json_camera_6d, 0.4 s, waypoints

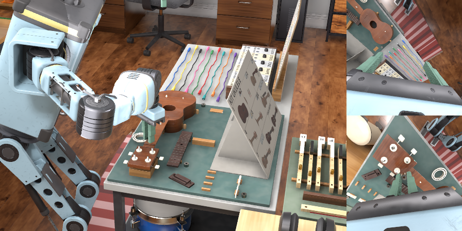R -79 71 1825, 0 87 50, -67 -37 65, 15. L -59 -443 2127, -1 87 49, -39 -46 80, 110. Base. Camera 1878, 1 -87 -49
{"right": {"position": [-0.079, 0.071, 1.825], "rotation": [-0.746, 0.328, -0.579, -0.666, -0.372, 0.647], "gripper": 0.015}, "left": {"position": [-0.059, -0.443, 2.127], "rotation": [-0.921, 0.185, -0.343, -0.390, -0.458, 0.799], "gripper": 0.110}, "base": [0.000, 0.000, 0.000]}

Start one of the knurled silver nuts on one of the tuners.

{"right": {"position": [-0.112, 0.080, 1.821], "rotation": [-0.598, 0.393, -0.699, -0.801, -0.301, 0.517], "gripper": 0.000}, "left": {"position": [-0.058, -0.443, 2.127], "rotation": [-0.921, 0.186, -0.343, -0.390, -0.458, 0.799], "gripper": 0.110}, "base": [0.000, 0.000, 0.000]}
